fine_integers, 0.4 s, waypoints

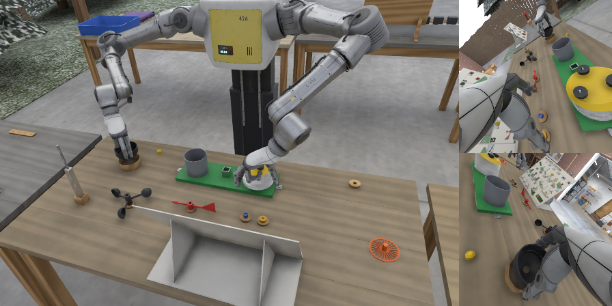R 515 -369 87, 0 0 -100, 74 67 0, 91, tips 10 -2 134, 25 107 137, 7 103 136, -11 47 60. L 626 220 132, 0 0 -100, -28 96 0, 104, tips 9 10 133, 26 -112 135, 7 -112 135, -11 -43 71. Base. Camera 1404 446 847, -75 -30 -59, -33 94 -7
51541,-36892,8699,12790,28666,40,9059,993,-217,13413,2518,10673,13657,684,10251,13552,-1112,4677,6006,62595,22005,13244,4388,-31100,-37,10370,881,982,13282,2616,-11208,13500,735,-11225,13531,-1101,-4314,7125,0,0,0

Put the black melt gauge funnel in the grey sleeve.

51213,-33337,12474,11035,29455,25,7560,841,585,13443,2516,10660,13647,689,9516,13529,-1108,4599,6065,62591,21996,13245,4389,-31100,-34,10370,900,994,13281,2600,-11115,13501,729,-11216,13534,-1102,-4307,7125,2,3,-1
